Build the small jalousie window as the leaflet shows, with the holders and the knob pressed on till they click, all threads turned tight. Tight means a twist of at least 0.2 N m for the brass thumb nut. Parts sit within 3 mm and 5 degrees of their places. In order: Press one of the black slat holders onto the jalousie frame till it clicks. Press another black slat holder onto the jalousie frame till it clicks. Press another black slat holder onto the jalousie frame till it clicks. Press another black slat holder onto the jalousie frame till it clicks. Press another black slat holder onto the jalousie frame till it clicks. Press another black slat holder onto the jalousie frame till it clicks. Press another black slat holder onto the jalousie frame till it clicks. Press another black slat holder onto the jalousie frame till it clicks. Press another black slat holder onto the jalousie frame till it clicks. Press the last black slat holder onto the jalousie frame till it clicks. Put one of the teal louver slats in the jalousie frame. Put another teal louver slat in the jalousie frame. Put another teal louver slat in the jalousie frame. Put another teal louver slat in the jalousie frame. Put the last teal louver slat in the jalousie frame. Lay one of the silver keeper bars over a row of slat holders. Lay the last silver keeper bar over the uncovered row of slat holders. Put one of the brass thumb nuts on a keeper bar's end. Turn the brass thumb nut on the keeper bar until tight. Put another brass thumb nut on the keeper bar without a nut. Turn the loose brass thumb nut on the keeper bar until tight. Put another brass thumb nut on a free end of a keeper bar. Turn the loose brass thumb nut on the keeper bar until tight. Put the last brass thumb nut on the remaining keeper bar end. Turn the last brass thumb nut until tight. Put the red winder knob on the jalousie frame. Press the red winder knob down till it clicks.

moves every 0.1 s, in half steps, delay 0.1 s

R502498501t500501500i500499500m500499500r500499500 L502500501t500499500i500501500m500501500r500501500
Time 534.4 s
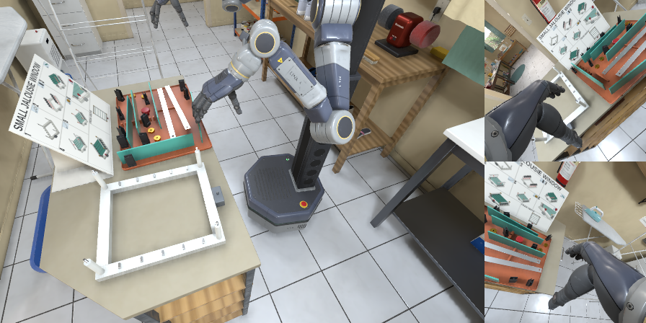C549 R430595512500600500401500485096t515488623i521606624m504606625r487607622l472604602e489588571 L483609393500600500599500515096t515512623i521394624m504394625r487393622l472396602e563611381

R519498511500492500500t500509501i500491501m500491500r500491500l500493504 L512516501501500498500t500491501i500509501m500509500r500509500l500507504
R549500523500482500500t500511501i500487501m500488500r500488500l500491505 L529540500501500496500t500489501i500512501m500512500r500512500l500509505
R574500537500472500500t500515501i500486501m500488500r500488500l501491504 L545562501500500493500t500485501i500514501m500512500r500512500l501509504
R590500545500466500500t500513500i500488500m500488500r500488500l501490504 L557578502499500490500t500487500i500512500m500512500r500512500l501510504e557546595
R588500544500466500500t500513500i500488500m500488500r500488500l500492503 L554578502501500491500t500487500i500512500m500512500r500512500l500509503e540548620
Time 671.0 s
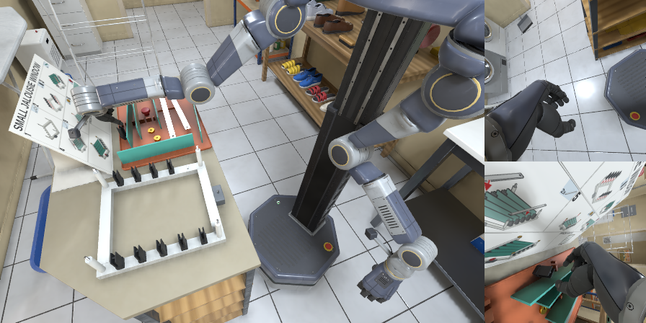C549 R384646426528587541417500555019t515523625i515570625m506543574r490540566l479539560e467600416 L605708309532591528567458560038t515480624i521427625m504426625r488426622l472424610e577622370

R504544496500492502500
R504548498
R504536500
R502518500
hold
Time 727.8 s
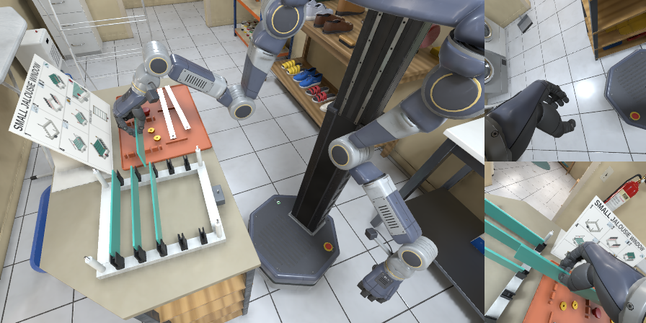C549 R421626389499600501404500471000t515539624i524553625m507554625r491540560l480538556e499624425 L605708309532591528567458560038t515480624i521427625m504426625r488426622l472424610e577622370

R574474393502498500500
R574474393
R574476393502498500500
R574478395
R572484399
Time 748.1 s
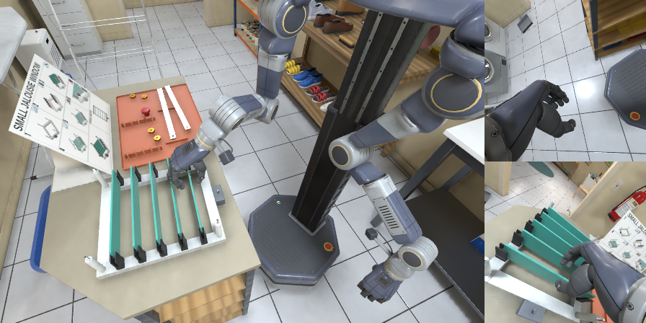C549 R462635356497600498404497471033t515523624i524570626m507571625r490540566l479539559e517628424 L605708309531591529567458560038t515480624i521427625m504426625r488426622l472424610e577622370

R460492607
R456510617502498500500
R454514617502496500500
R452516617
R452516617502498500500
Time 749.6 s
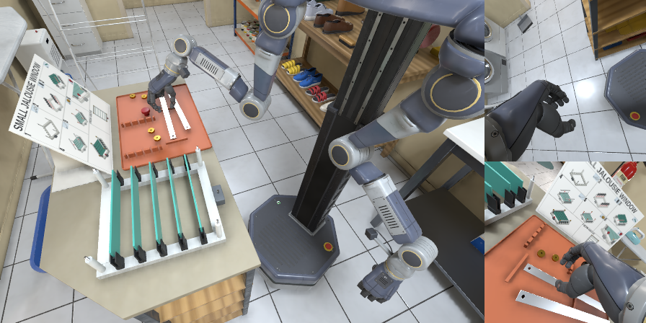C549 R425643449500600499406500465033t515523624i524570626m507571625r490540566l479539559e507626433 L605708309531591528567458560038t515480624i521427625m504426625r488426622l472424610e577622370

R475536566502498500500
R491544532
R500528510
hold
hold
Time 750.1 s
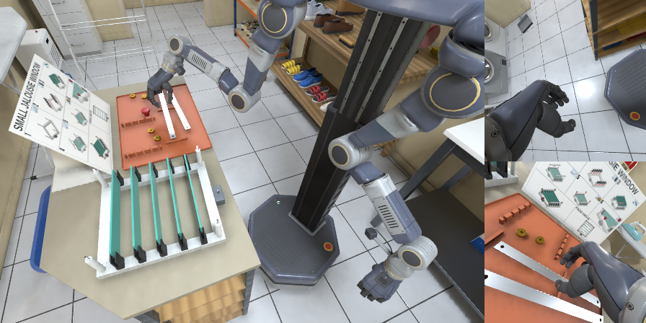C549 R420651462501600500407501464033t515523624i524570626m507571625r490540566l479539559e503624436 L605708309532591528567458560038t515480624i521427625m504426625r488426622l472424610e577622370

R502498498
hold
hold
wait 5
R502498498
hold
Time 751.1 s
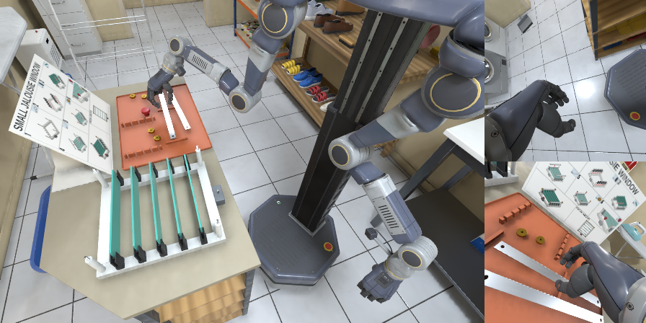C549 R420651461501600500407501464033t515523624i524570626m507571625r490540566l479539559e504625436 L605708309532591528567458560038t515480624i521427625m504426625r488426622l472424610e577622370

hold
hold
R504524502498500502500
R504550502
R504558500
R502548500
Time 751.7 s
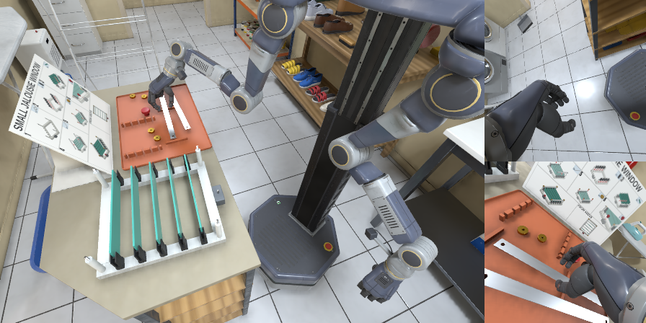C549 R420659461500600499407500464033t515523624i524570626m507571625r490540566l479539559e506625434 L605708309532591528567458560038t515480624i521427625m504426625r488426622l472424610e577622370

R502526500
hold
R502500500
hold
Rt500504500i500495500m500495500
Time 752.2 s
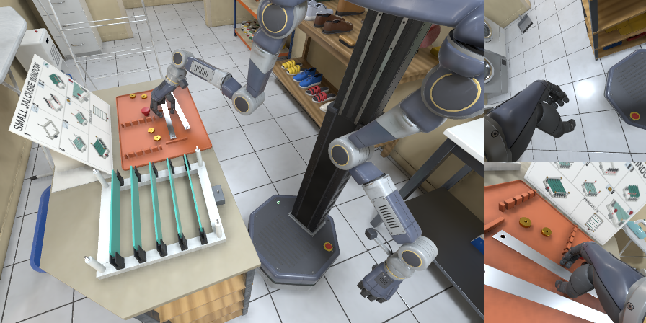C549 R420664461500600499407500464033t515523624i524570626m507571625r490540566l479539559e506625434 L605708309532591528567458560038t515480624i521427625m504426625r488426622l472424610e577622370

Rt500505500i500494500
Rt500505500i500494500m500495500
Rt500504500i500493500m500495500
Rt500504500i500494500m500495500
Rt500504500m500495500
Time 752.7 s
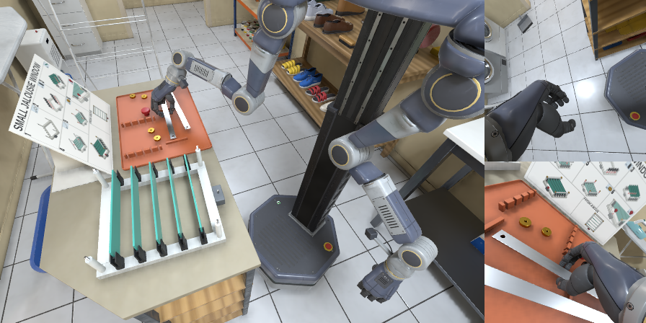C549 R420664461500600499407500464021t515528624i524563626m507564626r490540566l479539559e506625434 L605708309532591528567458560038t515480624i521427625m504426625r488426622l472424610e577622370

Rt500499500i500499499m500494500
Rt500505499i499495499m500498499
Rt501512497i499493498m499496498r500500498l500501498
Rt501520494i498490497m499494496r500500497l501500497
hold
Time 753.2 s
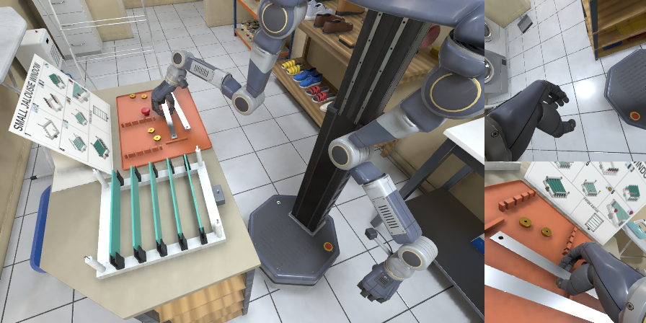C549 R420664461500600500407500464018t515528625i524560626m506561625r490540564l479539558e506625434 L605708309532591528567458560038t515480624i521427625m504426625r488426622l472424610e577622370

Rt502520494i498489497m500492497r500500497l501501497
Rr500500497l501501497
hold
Rt502519494r500500497l500500498
Rl501499502
Ri499491497l501499502
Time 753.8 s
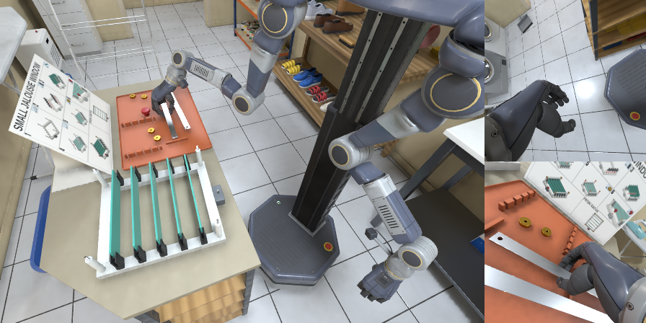C549 R420664461500600499407500464017t515529624i524560626m507561626r491540559l480539555e506625434 L605708309532591528567458560038t515480624i521427625m504426625r488426622l472424610e577622370

hold
Rl501499502
hold
Ri498491497
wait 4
R502468500
R502436500
R502416500
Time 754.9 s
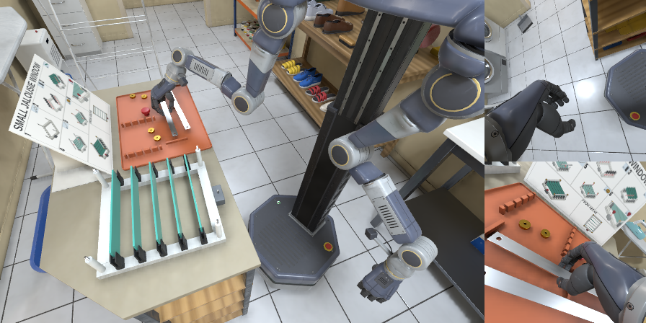C549 R420660461500600499407500464017t515529624i524560626m507561626r491540559l480538557e506625434 L605708309532591528567458560038t515480624i521427625m504426625r488426622l472424610e577622370

R504410498
R506410488500498500500
R510418472500492500500
R515440442500482500500
R521462412500474500500
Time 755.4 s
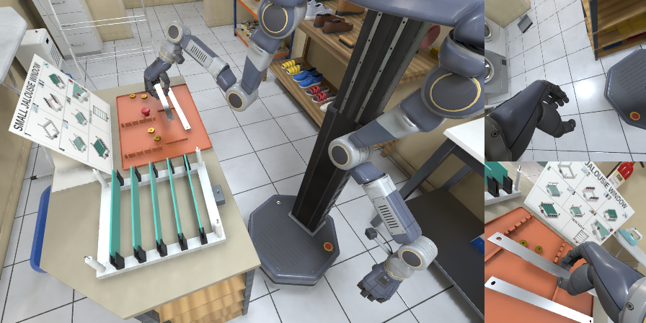C549 R421637457499600500408499460017t515529624i524560626m507561626r491540559l480538557e501623436 L605708309532591528567458560038t515480624i521427625m504426625r488426622l472424610e577622370

R524480396500470500500
R526488392500468500500
R526492392500466500500
R526492394498468500500
R526492392498468500500
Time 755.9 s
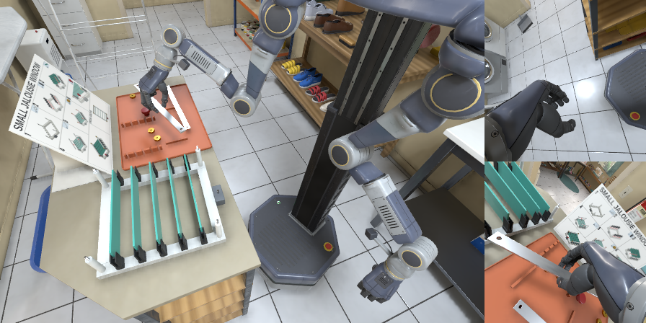C549 R427633425499600500426500433017t515529624i524560626m507561626r491540559l480538557e505625431 L605708309532591528567458560038t515480624i521427625m504426625r488426622l472424610e577622370

R526492392500468500500
R526492394500468500500e500500496
R524492394498468500500
R524490394498468500500
R524490394500468500500
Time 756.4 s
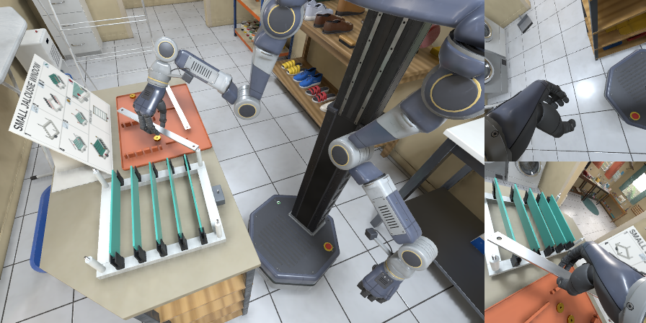C549 R433631398500600500447500415017t515529624i524560626m507561626r491540559l480538557e505626429 L605708309532591528567458560038t515480624i521427625m504426625r488426622l472424610e577622370

R524492394500468500500
R524492392498468500500
R526492392498468500500
R526490394500468500500
R526490394500468500500
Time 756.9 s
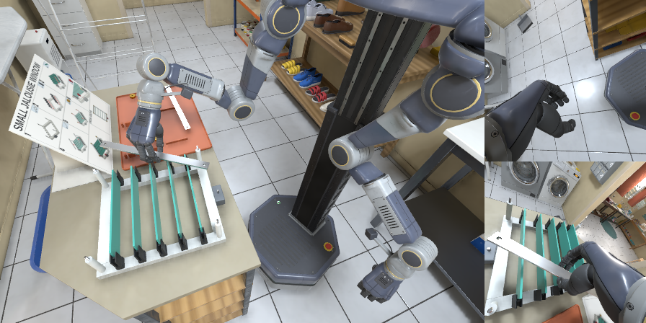C549 R440629365500600500479500402017t515529624i524560626m507561626r491540559l480538557e496622423 L605708309532591528567458560038t515480624i521427625m504426625r488426622l472424610e577622370

R524492394498468500500
R524492394498468500500
R524492394498468500500
R524490394498468502500
R526492394498468502500
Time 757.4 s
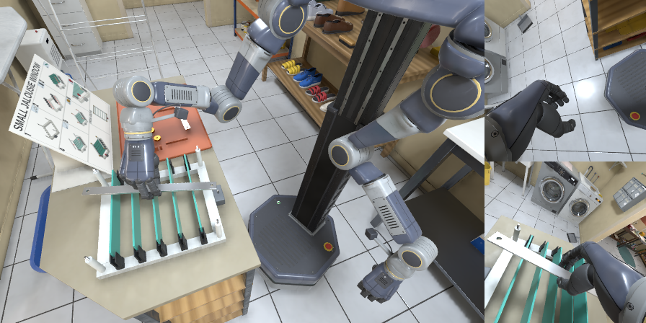C549 R446628338501600500506500400017t515529624i524560626m507561626r491540559l480538557e486617414 L605708309532591528567458560038t515480624i521427625m504426625r488426622l472424610e577622370

R524494396498470500500
R522500404498472500500
R515520436498480500500
R507538468498490500500
R502528492
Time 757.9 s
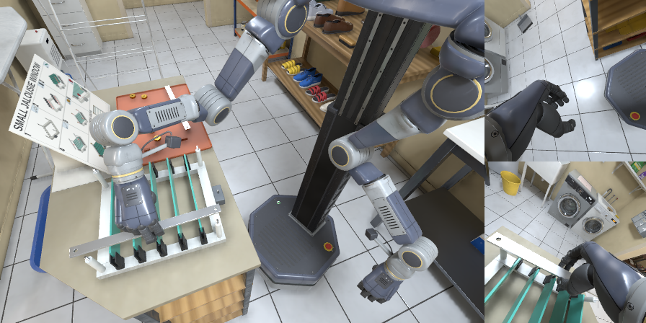C549 R451632314501600500531500405017t515529624i524560626m507561626r491540559l480538557e479606398 L605708309531591529567458560038t515480624i521427625m504426625r488426622l472424610e577622370

R500510502
R500500504500500502500
hold
hold
R502502500498506502500
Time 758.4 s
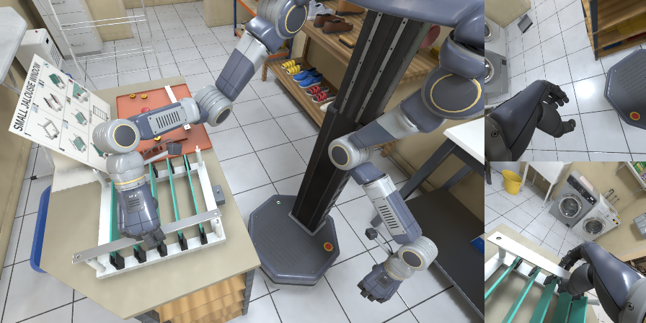C549 R451633314500600500531500405017t515529624i524560626m507562626r491540559l480538557e479607398 L605708309531591529567458560038t515480624i521427625m504426625r488426622l472424610e577622370

R502506502496510502500
R502508502496508502500
R502510502
R500510502
R500512502
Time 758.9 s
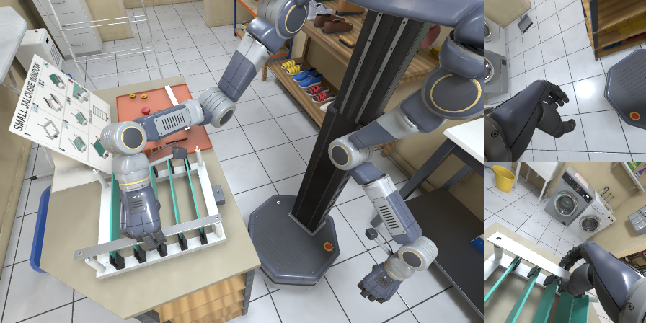C549 R451636314499600498526498403017t515529624i524560626m507562626r491540559l480538557e481609400 L605708309531591528567458560038t515480624i521427625m504426625r488426622l472424610e577622370

R502510502
R502510502
hold
hold
hold
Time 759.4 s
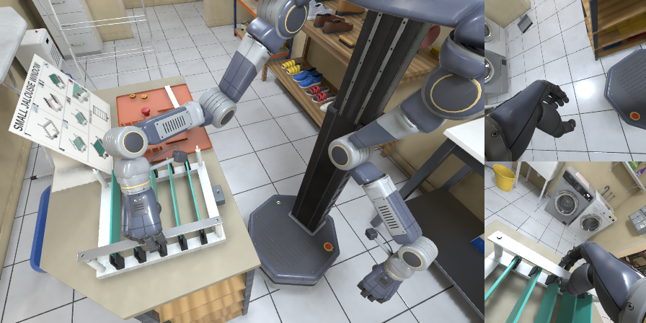C549 R451638314499600498526499403017t515529624i524560626m507562626r491540559l480538557e482610400 L605708309531591528567458560038t515480624i521427625m504426625r488426622l472424610e577622370

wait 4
R500502502500502498500
R500508502502502496500
R500510502502500496500
R500508502
R500508502500500496500
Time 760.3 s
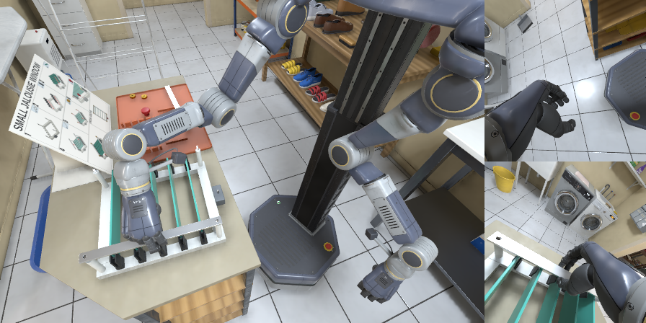C549 R451640314501600499525499403017t515529624i524561626m507562626r491540559l480538557e482610400 L605708309531591529567458560038t515480624i521427625m504426625r488426622l472424610e577622370

R500508502502500496500
hold
R502500502
hold
hold
R502500502t501509498i499495499m500496499l500499501
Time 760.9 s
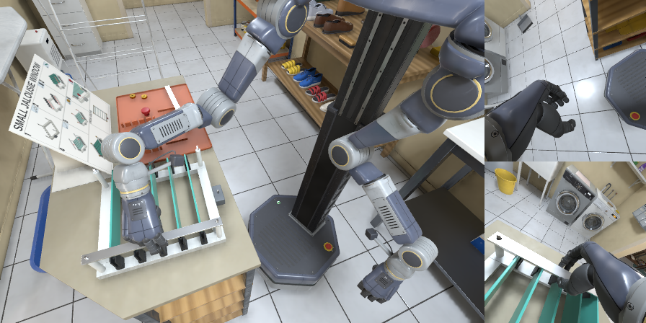C549 R451642314503600500525499403017t515529624i524561626m507562626r491540559l480538557e482609399 L605708309531591529567458560038t515480624i521427625m504426625r488426622l472424610e577622370

Rt500499500i500499500m500499500l500500501
Rt500498500i500502500m500501500l500501500
R502496502t500497500i500503500m500503500l500501500
R500474502t500497500i500504500m500504500
R500452502t500493500i500510499m500509499r500500502
R502444502i499510499m499508499r500500504l500500502
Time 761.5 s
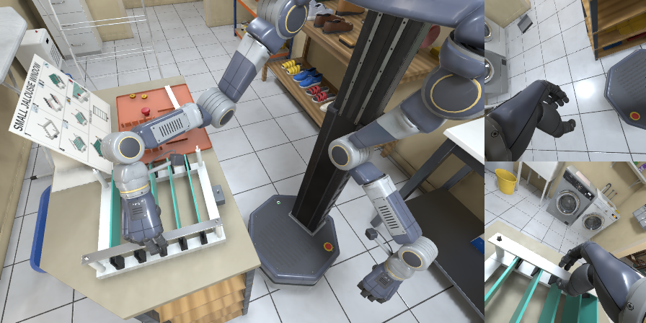C549 R451640314503600500526499403023t514526624i524564627m507565626r491540559l479538557e481609399 L605708309531591529567458560038t515480624i521427625m504426625r488426622l472424610e577622370

R502452502500500498500t501497500i499507499e482482496
R502470502r500500504
Rr499500503l500501501
hold
Ri500499500r500500502
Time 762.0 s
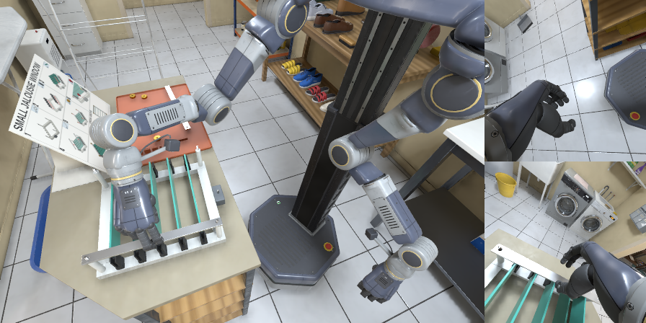C549 R451630314504600500525499403036t515521624i523573626m506573625r490540564l479539559e478606399 L605708309531591528567458560038t515480624i521427625m504426625r488426622l472424610e577622370

hold
Rr500500501 B499495500
B496485500
B494474500
B491465499
B489456499
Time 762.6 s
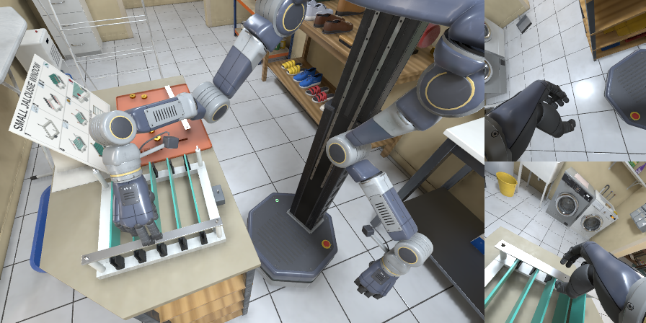C549 R448630320504600501526500403036t515521624i523572626m506573625r490540566l479539559e473606408 L602708315531591529568458560038t515480624i521427625m504426625r488426622l472424610e572622380

R498498506 B487449499
B487443500
B486439499
B485437499
B484437499
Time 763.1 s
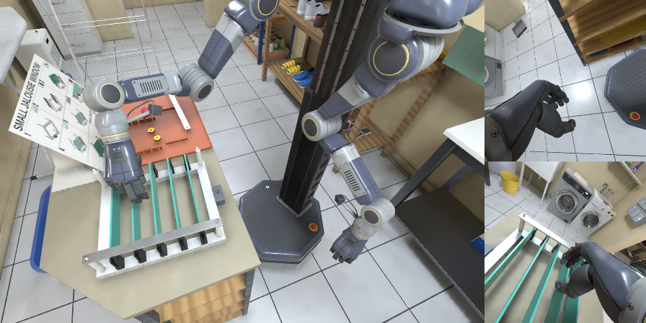C549 R432630349504600500525499403036t515521624i523572625m506573625r490540566l479539559e458606437 L586708343531591528568458560038t515480624i521427625m504426625r488426622l472424610e557622408

B484438499
B485440499
B487445499
B488451500
B490459500
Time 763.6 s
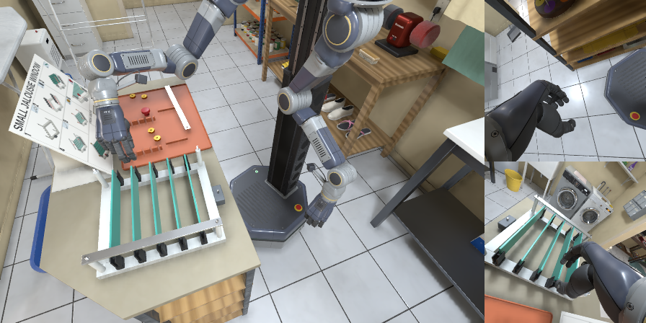C549 R416630380504600500525499403036t515521624i523572625m506573625r490540566l479539559e443606466 L570708373532591528568458560038t515480624i521427625m504426625r488426622l472424610e542622437

B492467500
B495477499
B497488500
hold
hold
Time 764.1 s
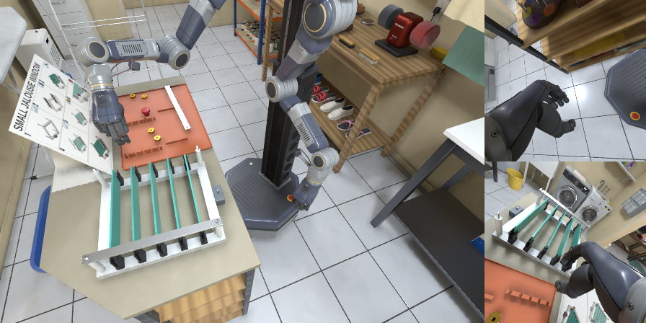C549 R409630392504600500525499403036t515521624i523572625m506573625r490540566l479539559e438606475 L564708386532591528568458560038t515480624i521427625m504426625r488426622l472424610e537622447

hold
hold
hold
R507506536500480500500t500501500m500499500
R518514570500458500500t500505499i500497499m500497499
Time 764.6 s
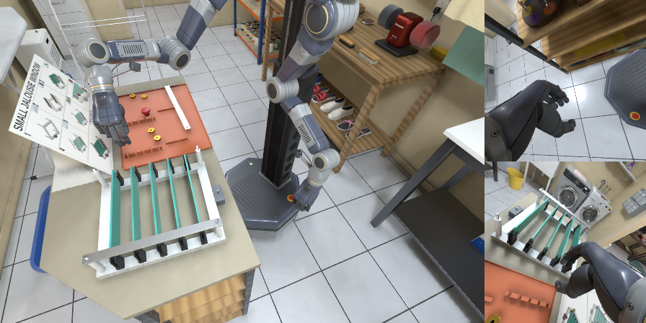C549 R410630392504600500527499404036t515521624i523572625m506573625r490540566l479539559e438606476 L564708385532591528568458560038t515480624i521427625m504426625r488426622l472424610e536622447

R526520597498440502500t500501500i500499500m500499500
R531524615498428502500m500499500
R533526625500422502500
R531526625500420500500e497510552
R529524613500428500500e487502560
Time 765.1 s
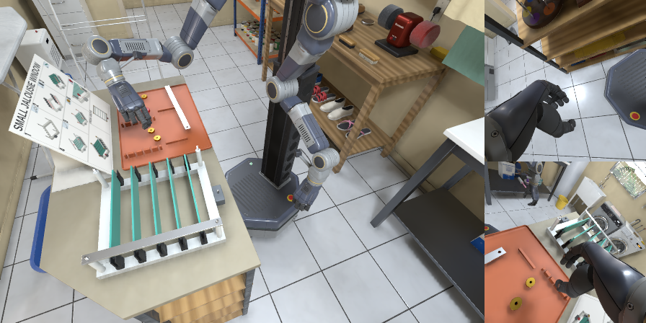C549 R417637421501600501578499437033t515523624i524571625m506571625r490540566l479539559e439612490 L564708385532591528568458560038t515480624i521427625m504426625r488426622l472424610e536622447

R524522601500436500500e481494566
R524520597500438500500e472480579
R524520601500436500500e464464591
R526524609502434500500e466456595
R529526615502430500500e472450593
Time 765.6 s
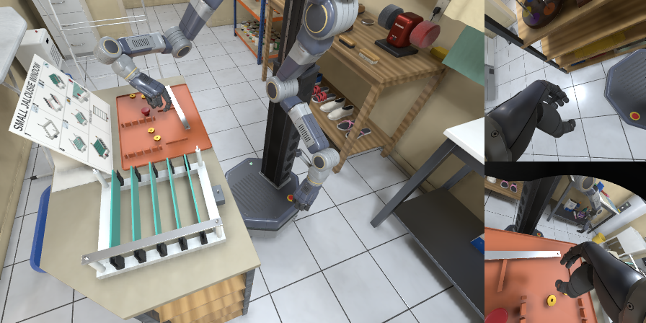C549 R423643449500600500600500494033t515523624i524571625m506571625r490540566l479539559e432606512 L564708385532591528568458560038t515480624i521427625m504426625r488426622l472424610e536622447

R531526617500428500500e480450588
R524530593500442498500e486454568
R515532562500462498500e485458542
R509522530502480500500e488472520
R504508510502494500500e494488504
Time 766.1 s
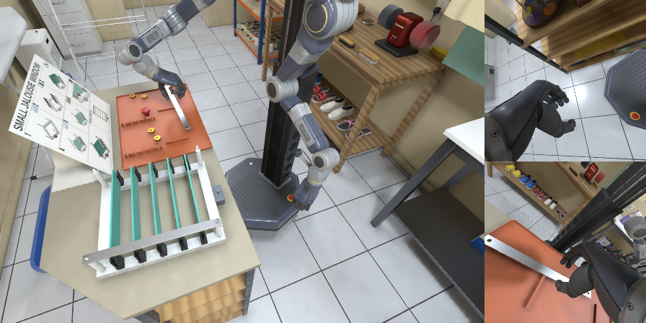C549 R429651472500600499590501543033t515523624i524571625m506571625r490540566l479539559e429595528 L564708385532591528568458560038t515480624i521427625m504426625r488426622l472424610e536622447

hold
hold
hold
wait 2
R502498498
hold
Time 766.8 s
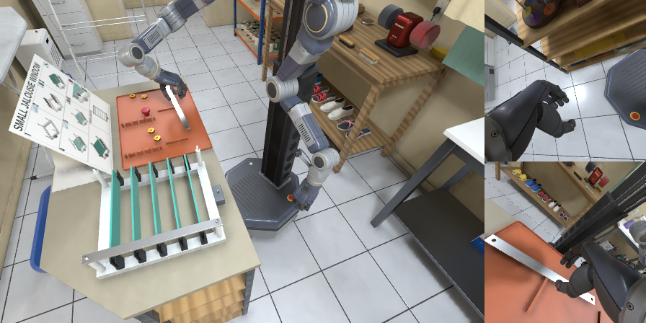C549 R429651472500600500590500544033t515523624i524571625m506571625r490540566l479539559e428595528 L564708385532591528568458560038t515480624i521427625m504426625r488426622l472424610e537622447

hold
R504500500
hold
R502502500
R502522498e492492496
R506546496e482482492
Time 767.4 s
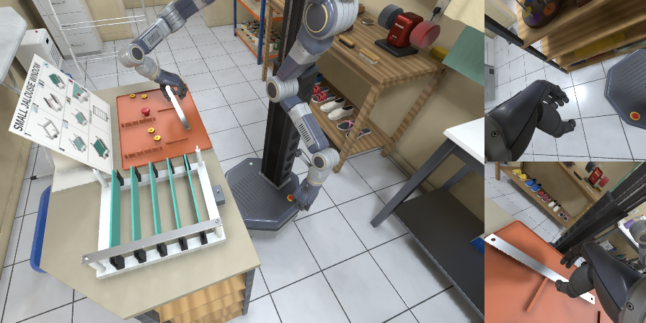C549 R429653472500600500590500544033t515523624i524571625m506571625r490540566l479539559e428594528 L564708385532591528568458560038t515480624i521427625m504426625r488426622l472424610e537622447

R504554498e482482490
R502548500e492494490
R502528502
hold
R502500500
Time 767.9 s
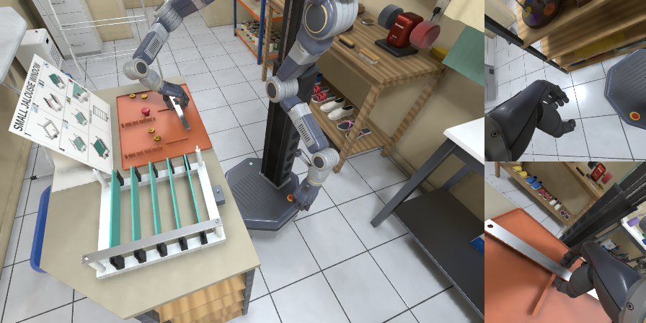C549 R430664472500600500590500544033t515523624i524571625m506571625r490540566l479539559e426592526 L564708385532591528568458560038t515480624i521427625m504426625r488426622l472424610e536622447

hold
Rt500503500i500496500m500497500
Rt500505500i500495500m500495500
Ri500495500m500495500
Rt500504500i500495500m500495500
Rt500504500i500495500m500495500
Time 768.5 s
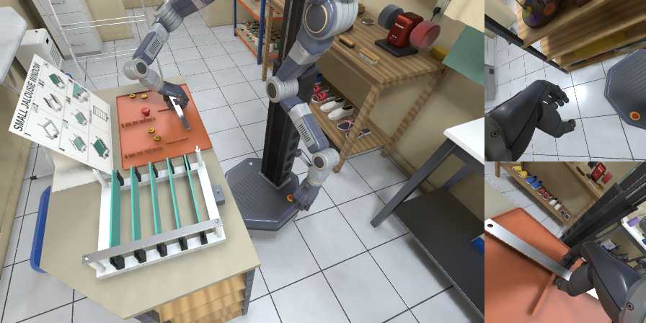C549 R430664472500600500590500544024t515527624i523566626m506566625r490540566l479539559e426592526 L564708385532591528568458560038t515480624i521427625m504426625r488426622l472424610e536622447

Rt500504500i500494500m500495500
Rt500499500i500496500m500495500
Rt500505499i500497499m500498499
Rt501513496i499495498m500496497r500500498l500500498
Rt502520493i499493497m500494496r500500497l501500497
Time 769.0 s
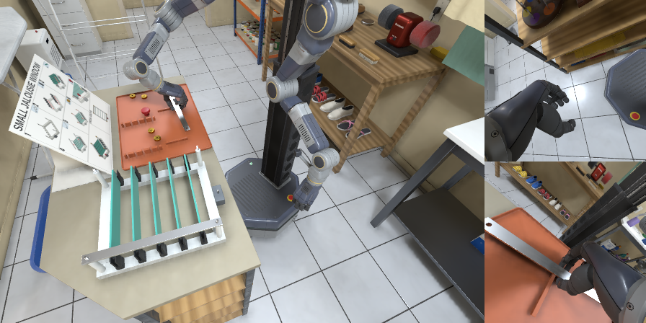C549 R430664472500600500590500544019t515528625i524562626m506562626r490540566l479539559e426592526 L564708385532591528568458560038t515480624i521427625m504426625r488426622l472424610e536622447

Rt502518494
Rt502517495i499491497m499492497r500500497l501501497
Rm499491497r500500497
Rl500500498
Rr500500497l500500498
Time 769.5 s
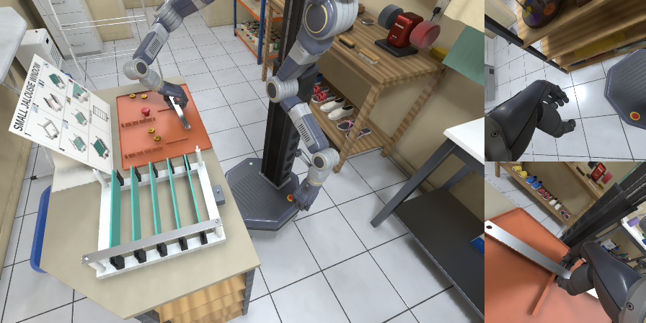C549 R430664472500600500590500544017t515530624i524562625m506562625r490540561l479540555e426592526 L564708385532591528568458560038t515480624i521427625m504426625r488426622l472424610e536622447

Rm500492497l501499501
hold
hold
Rl501499501
Rl501499501
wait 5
R502468498
R502440488500506500500e482468502
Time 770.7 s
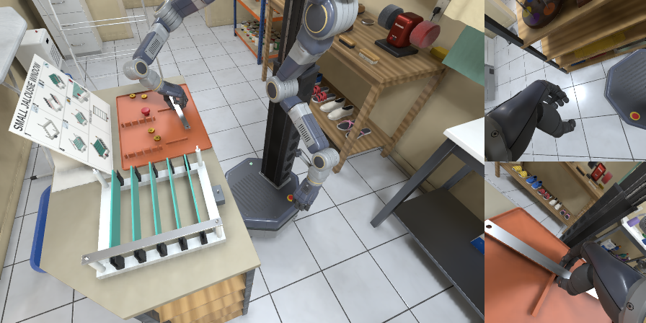C549 R430663471500600500590500544017t516530624i524562625m507562625r490540559l480538556e425592526 L564708385532591528568458560038t515480624i521427625m504426625r488426622l472424610e536622447

R501436458500522500500e474462487
R500446426498538500500e477482469
R498458404498550500500e485500458
R496466396498554500500e489506454
R498468396498556500500e491506452
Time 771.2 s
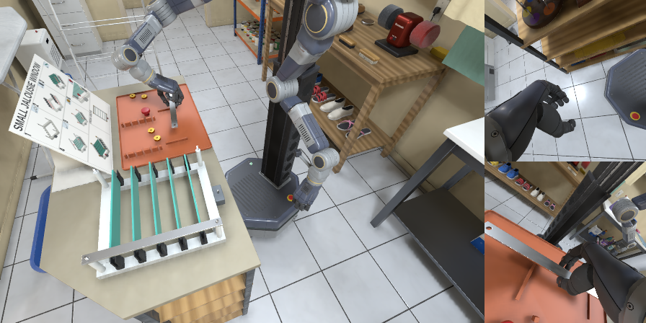C549 R429648454500600499599500514017t516530624i524562625m507562625r490540559l480538556e420587518 L564708385532591528568458560038t515480624i521427625m504426625r488426622l472424610e536622447

R498468396498556500500e495508454
R498468394496556502500e499512454
R498470394496556502500
R498470394498556502500
R496468394498556502500
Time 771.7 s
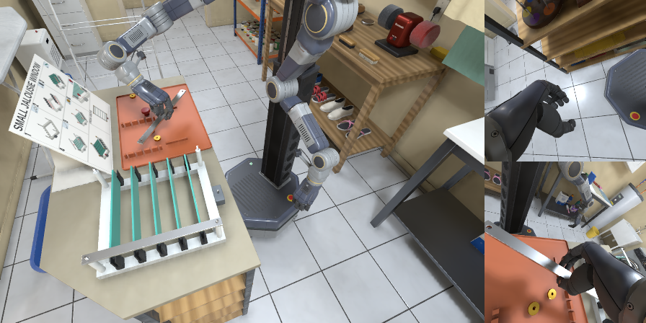C549 R428640425499600498593500462017t516530624i524562625m507562625r490540559l480538556e419589505 L564708385532591528568458560038t515480624i521427625m504426625r488426622l472424610e536622447

R496468394496556502500
R496468394496556504500e493484450
R498468394498556504500e493476444
R496468394498556502500e497474440
R496472396496556502500e499472436
